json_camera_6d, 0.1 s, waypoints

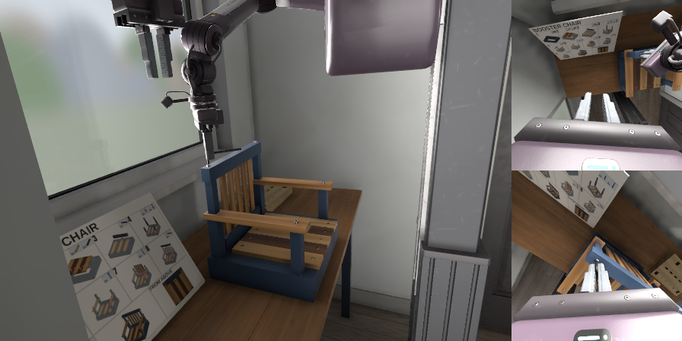R -121 -42 790, 8 95 29, -29 -25 92, 5. L -174 -180 545, 7 95 29, 61 -27 74, 20. Base. Camera 546, -7 -96 -29
{"right": {"position": [-0.121, -0.042, 0.790], "rotation": [-0.953, 0.160, -0.256, -0.290, -0.254, 0.922], "gripper": 0.005}, "left": {"position": [-0.174, -0.180, 0.545], "rotation": [-0.786, -0.122, 0.606, 0.613, -0.271, 0.742], "gripper": 0.020}, "base": [0.000, 0.000, 0.000]}

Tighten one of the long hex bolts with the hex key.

{"right": {"position": [-0.120, -0.041, 0.790], "rotation": [-0.994, 0.102, -0.048, -0.075, -0.281, 0.957], "gripper": 0.004}, "left": {"position": [-0.174, -0.180, 0.545], "rotation": [-0.786, -0.122, 0.606, 0.614, -0.270, 0.742], "gripper": 0.020}, "base": [0.001, 0.000, 0.000]}
